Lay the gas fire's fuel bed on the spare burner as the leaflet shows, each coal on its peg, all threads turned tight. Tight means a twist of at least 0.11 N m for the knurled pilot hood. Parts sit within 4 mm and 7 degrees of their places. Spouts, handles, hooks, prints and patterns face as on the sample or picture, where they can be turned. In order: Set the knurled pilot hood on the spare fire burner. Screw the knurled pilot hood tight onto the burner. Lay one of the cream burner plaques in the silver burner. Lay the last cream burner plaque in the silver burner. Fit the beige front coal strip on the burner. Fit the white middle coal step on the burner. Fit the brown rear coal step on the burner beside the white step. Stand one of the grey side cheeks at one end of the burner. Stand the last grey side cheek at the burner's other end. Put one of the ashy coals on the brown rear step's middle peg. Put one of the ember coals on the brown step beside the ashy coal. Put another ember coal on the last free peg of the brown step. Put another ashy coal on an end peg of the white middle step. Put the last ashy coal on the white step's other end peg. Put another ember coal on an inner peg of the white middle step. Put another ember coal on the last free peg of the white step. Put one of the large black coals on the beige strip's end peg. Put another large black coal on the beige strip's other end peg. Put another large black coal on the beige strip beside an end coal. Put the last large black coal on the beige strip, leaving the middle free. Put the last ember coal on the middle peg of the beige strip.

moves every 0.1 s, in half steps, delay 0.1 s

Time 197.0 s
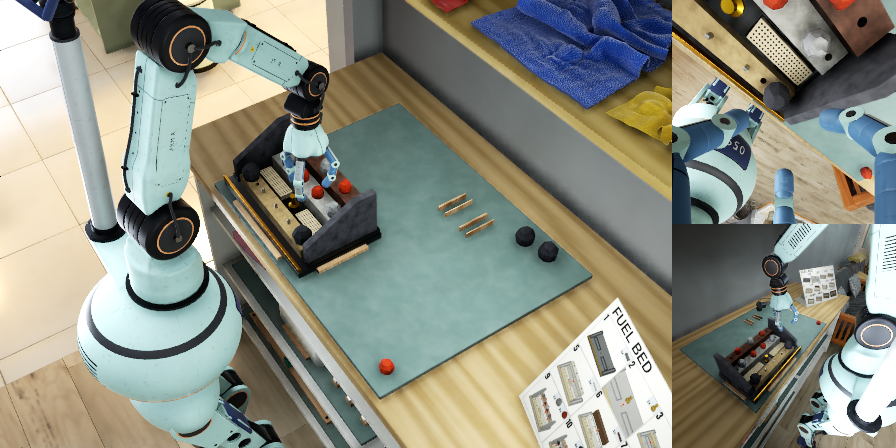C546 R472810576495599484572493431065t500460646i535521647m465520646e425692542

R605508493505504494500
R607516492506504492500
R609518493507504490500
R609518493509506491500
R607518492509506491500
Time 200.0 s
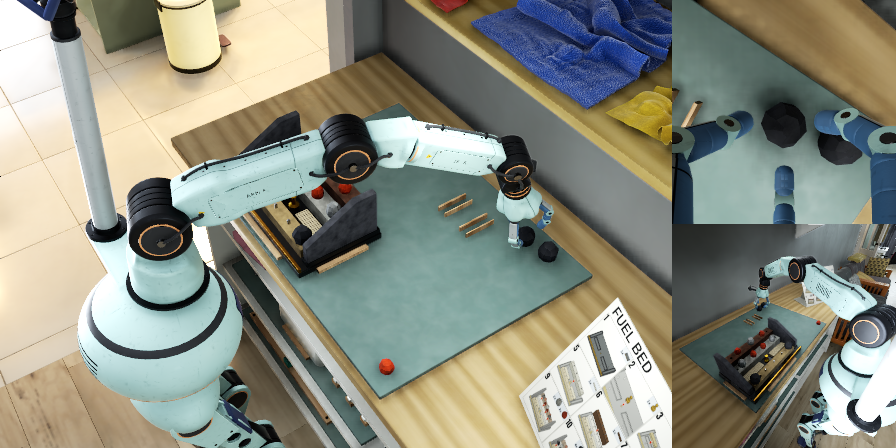C546 R588848573522596516557501418057t500463646i532518647m469518646e493760546

R509530505i496498500
R505520503t500504500i496498500m504498500
R502508501t500504500i496498500m504498500
Ri496498500m504498500
R500500500t500504500i496498500m504498500
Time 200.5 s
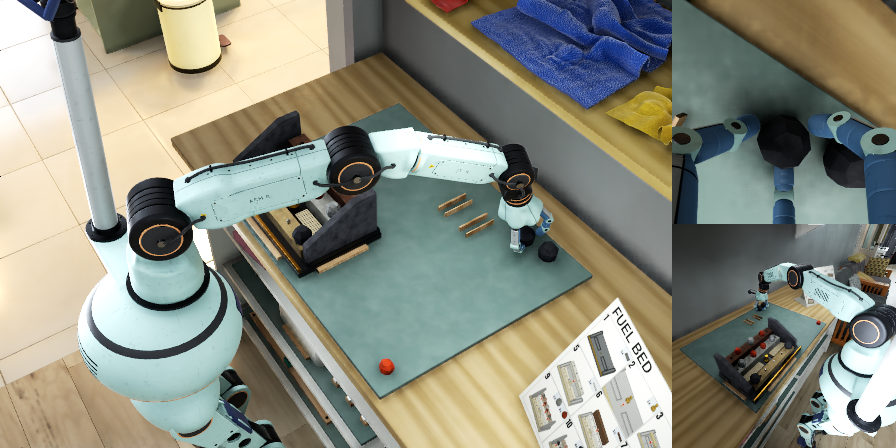C546 R590853574522596516557501418044t500469646i526515647m474515646e494768546

Ri496498500m504498500
Rt500504501i500501500m499500500
Rt500501500i496498499m503498499
R500498500t500504498i492495497m507496497
R500480500t500506497i488492495m513493495
R496458498497496501500t500507497
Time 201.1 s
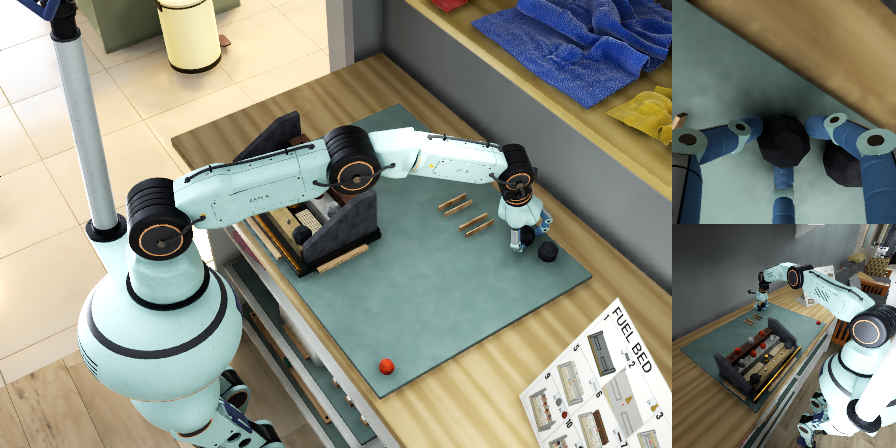C546 R590853574522596516557501418040t500472646i524514647m476514646e494768546

R482434500495484502500i489494496m511495496
R462422503494472504500i489495496
R441424506492466503500
R421440505490462502500
R410452505491458504500
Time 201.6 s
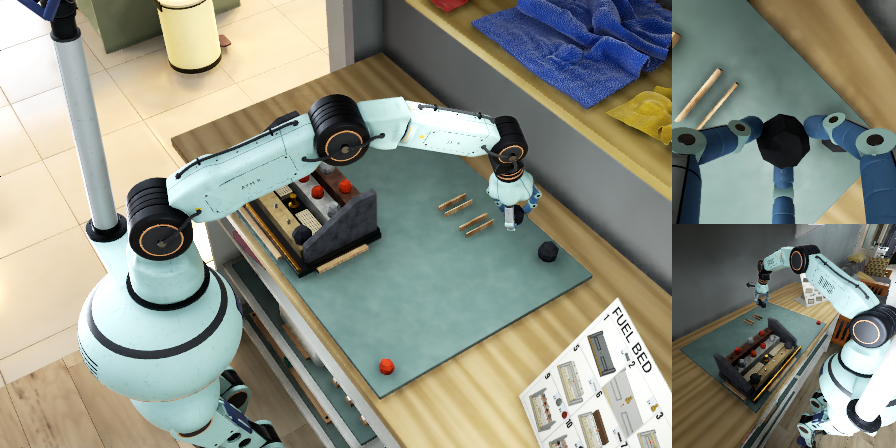C546 R580835575518597515573497432039t500472646i524513646m476513646e489749547

R404462507491456504500
R402468508491452504500
R400470507492450507500
R400472507492448507500
R401472510494446508500
